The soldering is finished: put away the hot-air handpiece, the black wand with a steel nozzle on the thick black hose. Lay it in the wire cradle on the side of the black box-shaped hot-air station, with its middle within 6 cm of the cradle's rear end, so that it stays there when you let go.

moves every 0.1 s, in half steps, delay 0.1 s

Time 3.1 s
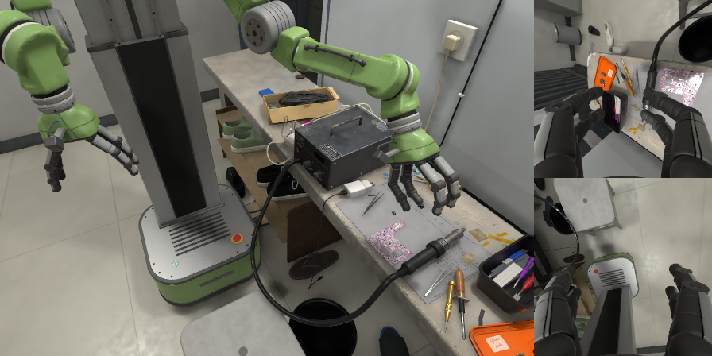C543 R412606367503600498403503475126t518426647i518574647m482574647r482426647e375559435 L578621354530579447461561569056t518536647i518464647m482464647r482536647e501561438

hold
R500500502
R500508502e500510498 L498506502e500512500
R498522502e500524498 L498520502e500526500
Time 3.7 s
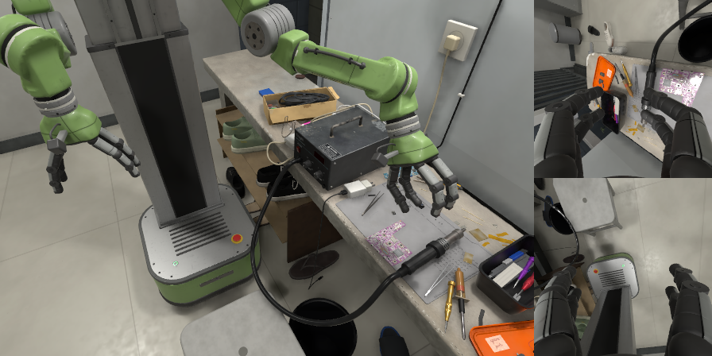C543 R412608367503600498403503475126t518426647i518574647m482574647r482426647e375562435 L578624354530579447461561569056t518536647i518464647m482464647r482536647e501564438

R498556500e500550500 L498554500e500548498
R498558502e500550500 L498554500e500546498
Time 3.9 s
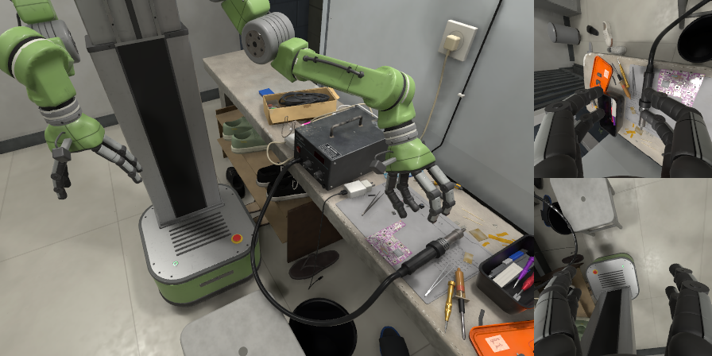C543 R412613367503600498403503475126t518426647i518574647m482574647r482426647e375567435 L578629354530579447461561569056t518536647i518464647m482464647r482536647e501569438

R498550502e500548500 L498550502e500546500
R500542502e500544498 L500542502e500546500
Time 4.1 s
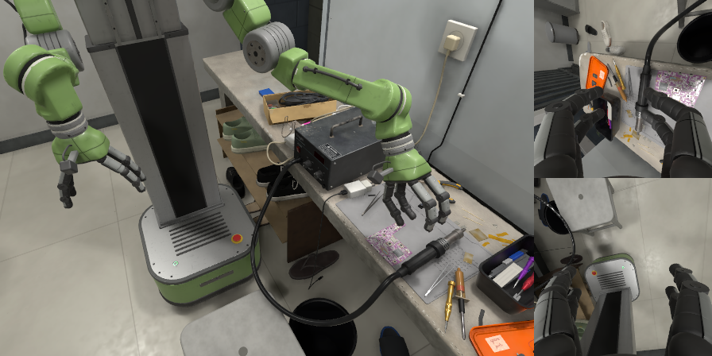C543 R412620367503600498403503475126t518426647i518574647m482574647r482426647e375572435 L578635354530579447461561569056t518536647i518464647m482464647r482536647e501574438

R500542502e500544498 L500540502e500546500
R498546502e500546500 L498544502e500546500
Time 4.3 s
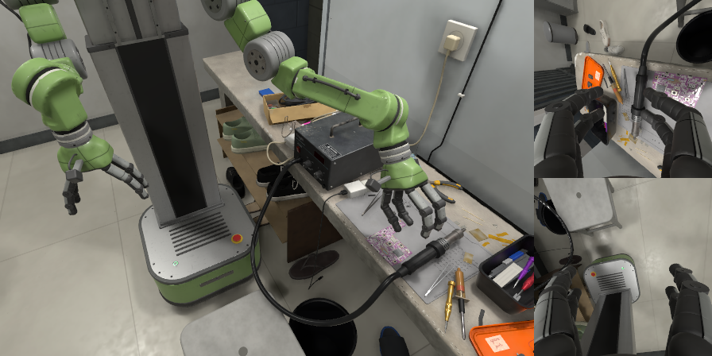C543 R412624367503600498403503475126t518426647i518574647m482574647r482426647e375577435 L578640354530579447461561569056t518536647i518464647m482464647r482536647e501579438

R498546500e500546500 L498546502e500546500
R498544500e500546498 L498544500e500544500
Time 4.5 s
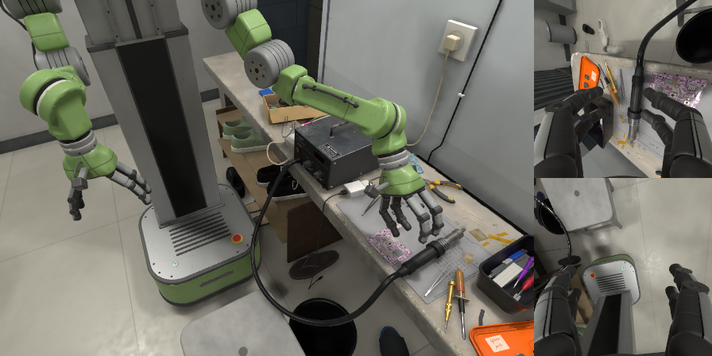C543 R412629367503600498403503475126t518426647i518574647m482574647r482426647e375582435 L578645354530579447461561569056t518536647i518464647m482464647r482536647e501584438

R498540502e500544498 L500538500e500544500
R498530502e500540498 L498530502e498544502
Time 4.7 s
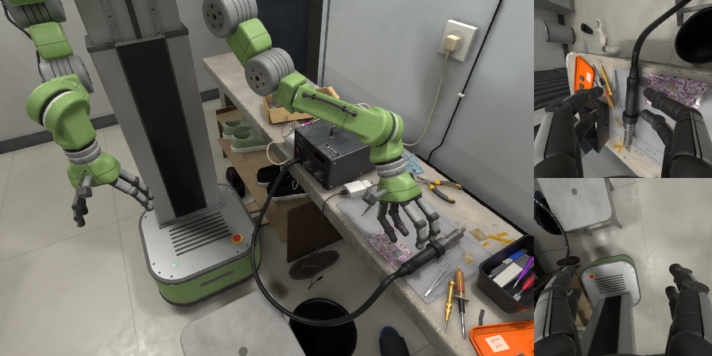C543 R412634367503600498403503475126t518426647i518574647m482574647r482426647e375587435 L578650354530579447461561569056t518536647i518464647m482464647r482536647e501589438

R500516502e500526498 L498514502e498528502
hold
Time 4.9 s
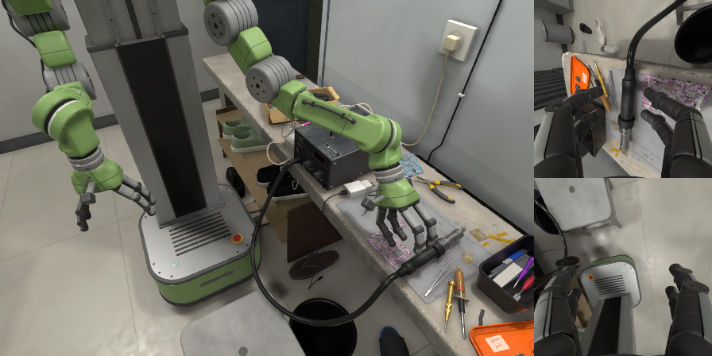C543 R412638367503600498403503475126t518426647i518574647m482574647r482426647e375591435 L578654354530579447461561569056t518536647i518464647m482464647r482536647e501594438

hold
hold
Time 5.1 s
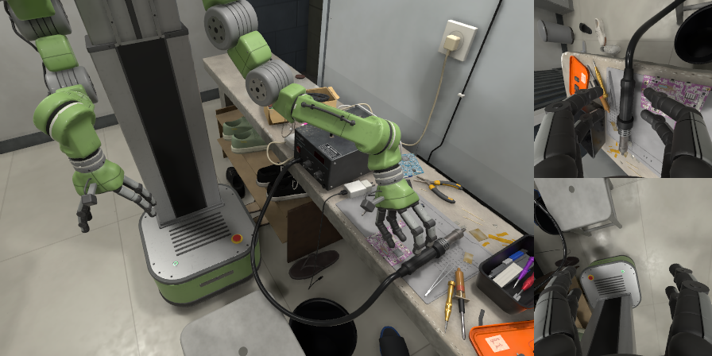C543 R412638367503600498403503475126t518426647i518574647m482574647r482426647e375592435 L578654354530579447461561568056t518536647i518464647m482464647r482536647e501595438

hold
R498500500
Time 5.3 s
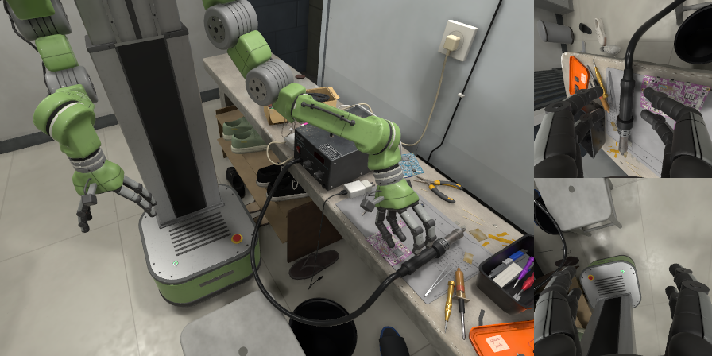C543 R412639367503600498403503475126t518426647i518574647m482574647r482426647e375592435 L578654354530579447461561569056t518536647i518464647m482464647r482536647e501595438

L500500500t500494500i500506500m500506500r500494500
L502504498504500500500t500489500i500511500m500511500r500489500
L505512492510500505500t500491499i500513498m500513498r500487498
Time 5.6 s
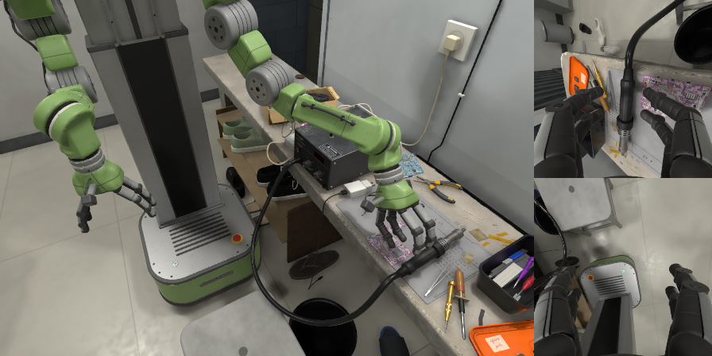C543 R412639367503600498403503475126t518426647i518574647m482574647r482426647e375592435 L578654354530579447461561569051t518534647i518466647m482466647r482534647e501595438

L505520486515500509500t500499500i500501500m500501500r500499500
L508526483519500510500t500498500i500502500m500502500r500498500
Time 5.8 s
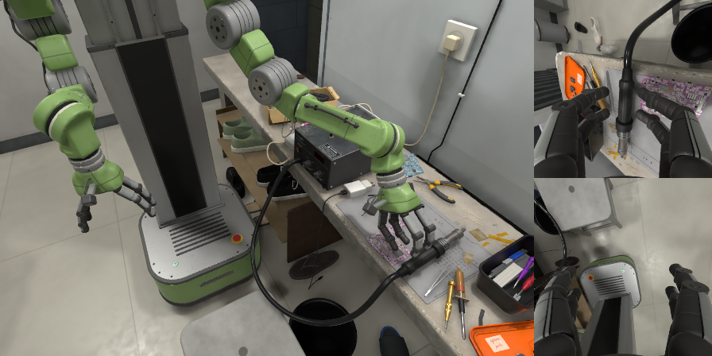C543 R412639367503600498403503475126t518426647i518574647m482574647r482426647e375592435 L579656353528582450459557571036t518527646i518474646m482474646r482526646e503593436

L510530481521500512500t500489498i500514497m500514497r500487497
L510526479517500510500t500498500i500502500m500502500r500498500
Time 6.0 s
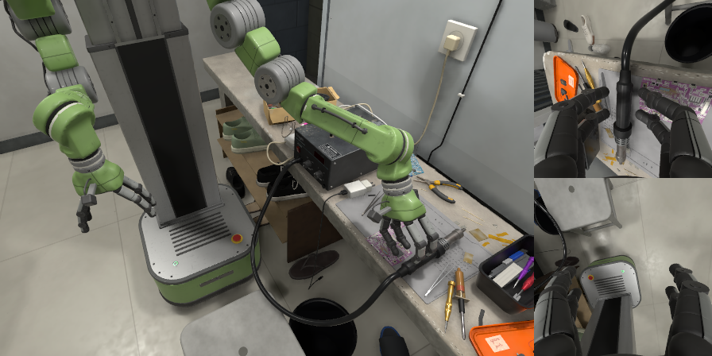C543 R412639367503600498403503475126t518426647i518574647m482574647r482426647e375592435 L580660351525587457457550575038t518527647i518473646m482473646r482527646e507590431

L510520481512500505500t500493498i500510498m500510498r500490498
L507514485506500503500t500504501i500494502m500494502r500506502
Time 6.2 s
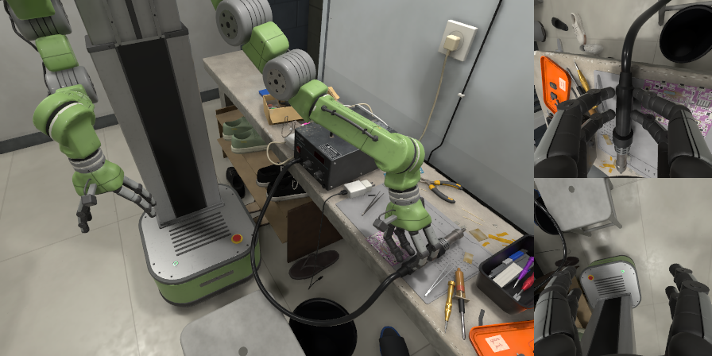C543 R412639367503600498403503475126t518426647i518574647m482574647r482426647e375592435 L581663349522590462456544578026t518522646i518480645m482480645r482520645e513584425

L507508487
L505504490r500506502
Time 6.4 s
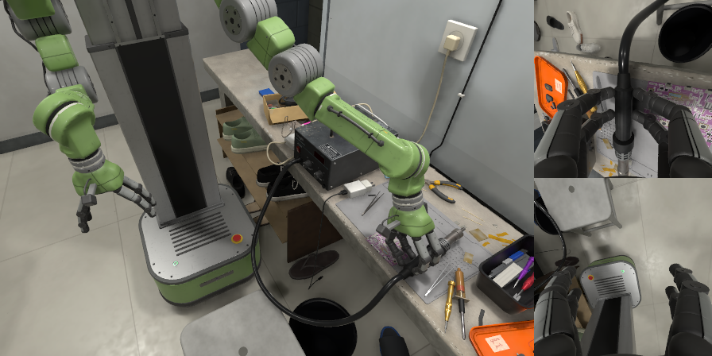C543 R412639367503600498403503475126t518426647i518574647m482574647r482426647e375592435 L582664347521591463455542579026t518522646i518480646m482480646r482522646e516580421

L500502496500500500500r500504501
hold
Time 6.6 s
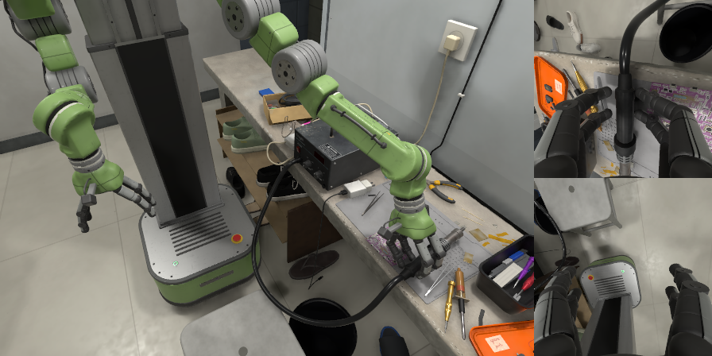C543 R412639367503600498403503475126t518426647i518574647m482574647r482426647e375592435 L582665346521591463455542579033t518525646i518476647m482476647r482527647e518577419

Lr500500501
Lr500499500
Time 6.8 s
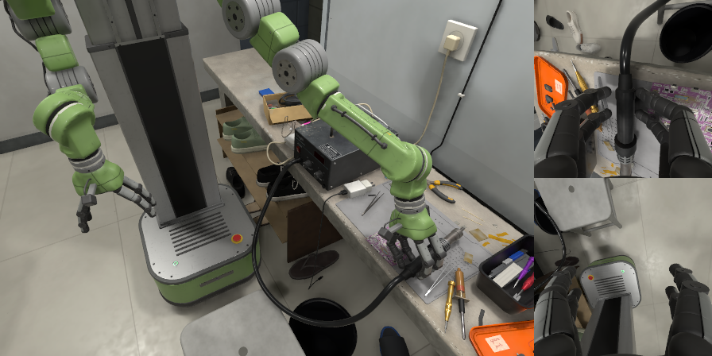C543 R412639367503600498403503475126t518426647i518574647m482574647r482426647e375592435 L583665346521591463455542579033t518525646i518476647m482476647r482527647e518576418

Li500502500m500502500r500500499
Li500505500m500505500r500499499
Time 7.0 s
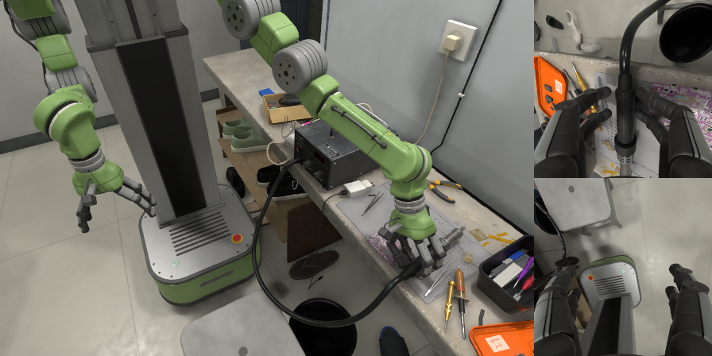C543 R412639367503600498403503475126t518426647i518574647m482574647r482426647e375592435 L582665346521591463455542579033t518525647i518476647m482476647r482527647e518576418

L498500502
L498500502i500505500m500505500
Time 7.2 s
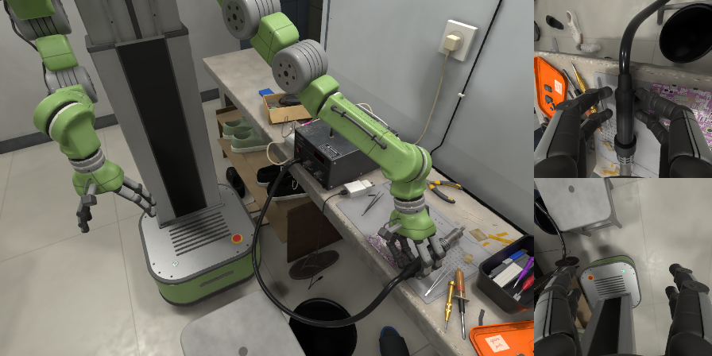C543 R412639367503600498403503475126t518426647i518574647m482574647r482426647e375592435 L582665346521591463455542579031t518525646i518478647m482478647r482527646e518576418

Li500505500m500505500
L498500502i500506500m500505500
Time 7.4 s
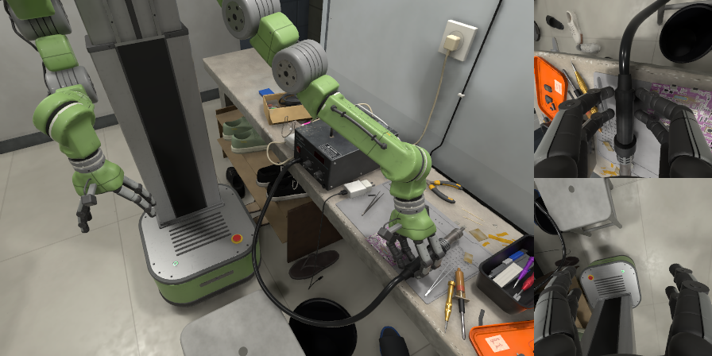C543 R412639367503600498403503475126t518426647i518574647m482574647r482426647e375592435 L582665346521591463455542579029t518525646i518480647m482480647r482527646e518577418

Lt500498500i500504499m500503499r500497500
Lt500484494i500522490m500522490r500477492
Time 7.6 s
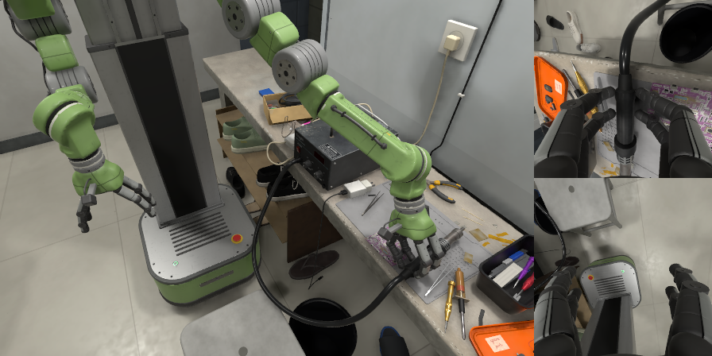C543 R412639367503600498403503475126t518426647i518574647m482574647r482426647e375592435 L582665346521591463455542579028t518525647i518481647m482482647r482527646e518576418

Lt500472487i500537478m500537478r500460481
Lt500466483i500545470m500544470r500453473
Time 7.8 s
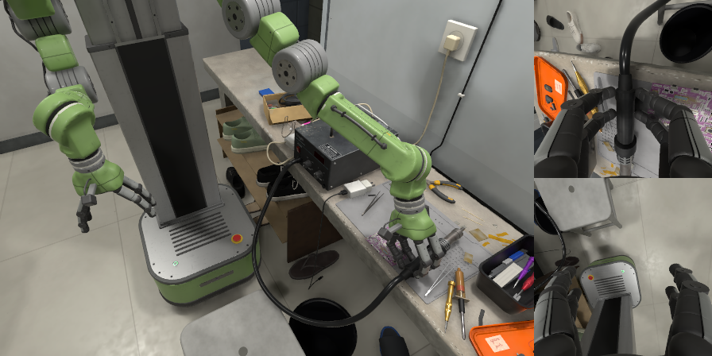C543 R412639367503600498403503475126t518426647i518574647m482574647r482426647e375592435 L582665346521591463455542579024t518523646i518483647m482483646r482525646e518576418

Lt500468484i500544470
Lr500455474
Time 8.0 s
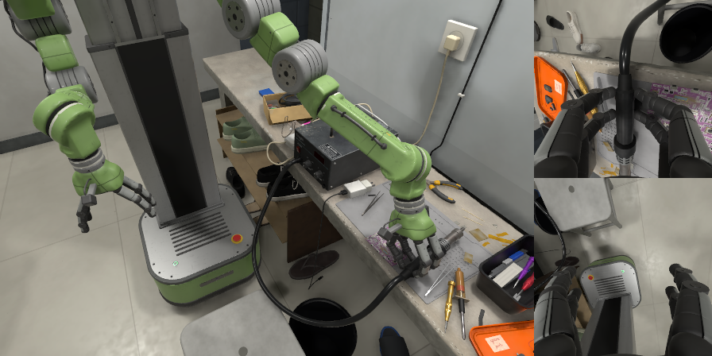C543 R412639367503600498403503475126t518426647i518574647m482574647r482426647e375592435 L582665346521591463455542579022t518521645i518483646m482484646r482524646e518577418

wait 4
L498498502
L498496502
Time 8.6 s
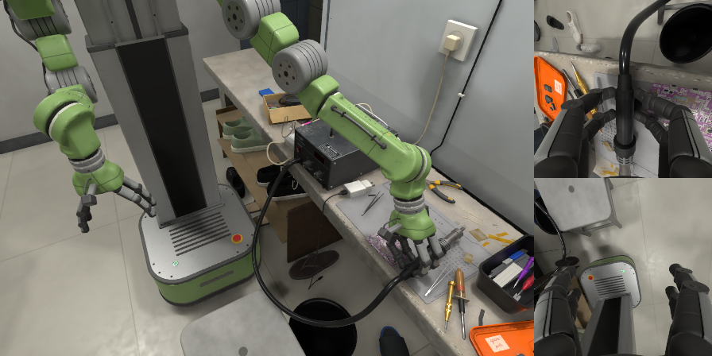C543 R412639367503600498403503475126t518426647i518574647m482574647r482426647e375592435 L582665346521591463455542579022t518521645i518483646m482483646r482524646e518577418

hold
hold
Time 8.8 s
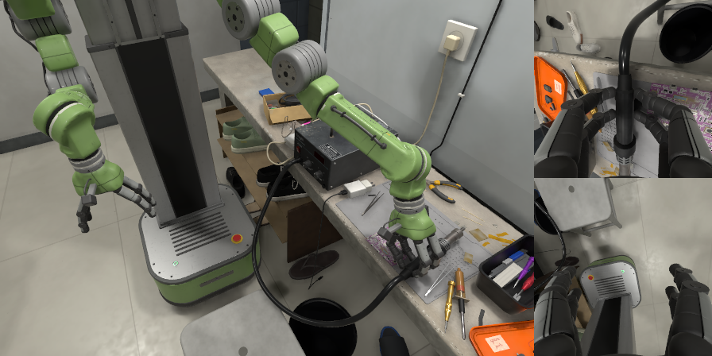C543 R412639367503600498403503475126t518426647i518574647m482574647r482426647e375592435 L582665347521591463455542579022t518521645i518483646m482483646r482523646e518577419

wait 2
L498494502
hold
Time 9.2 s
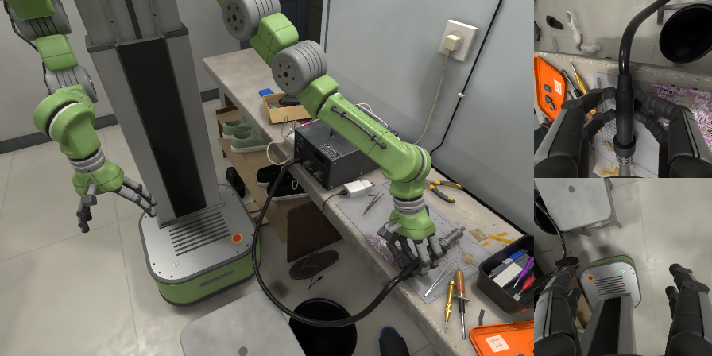C543 R412639367503600498403503475126t518426647i518574647m482574647r482426647e375592435 L582665347521591463455542579022t518521645i518483646m482483646r482524646e518577419

hold
hold
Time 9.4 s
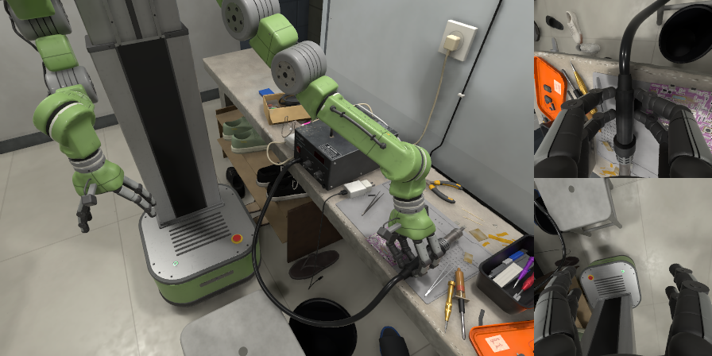C543 R412639367503600498403503475126t518426647i518574647m482574647r482426647e375592435 L582665347521591463455542579022t518521645i518483646m482484646r482524646e518577419

L500492500
L498490500
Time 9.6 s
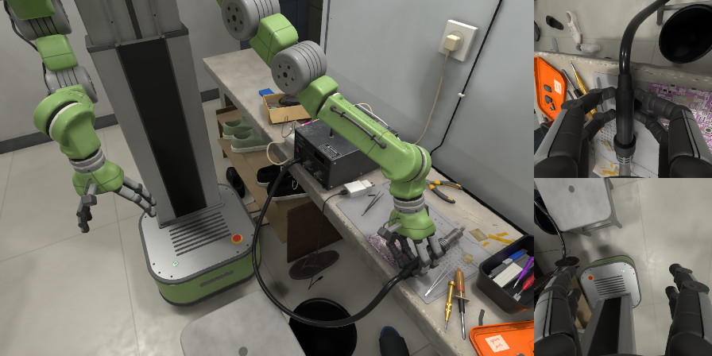C543 R412639367503600498403503475126t518426647i518574647m482574647r482426647e375592435 L582665347521591463455542579022t518521645i518483646m482484646r482524646e518577419

L498486502
L498480502
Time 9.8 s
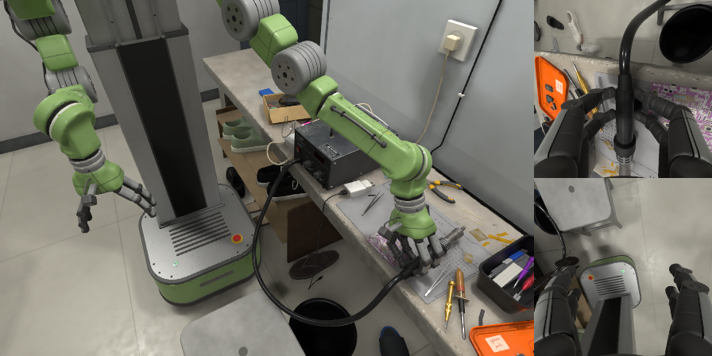C543 R412639367503600498403503475126t518426647i518574647m482574647r482426647e375592435 L582664346521591463455542579022t518521645i518483646m482484646r482524646e518577419

L498462504
L495444510
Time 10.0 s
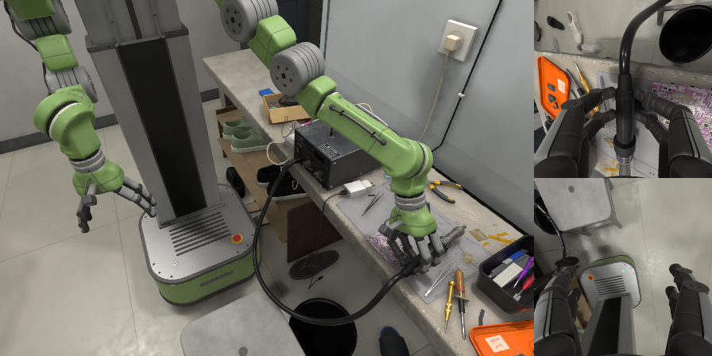C543 R412639367503600498403503475126t518426647i518574647m482574647r482426647e375592435 L582662347521591463455542579022t518521645i518483646m482484646r482524646e517578420

L487430529496502498500
L478426550494504495500
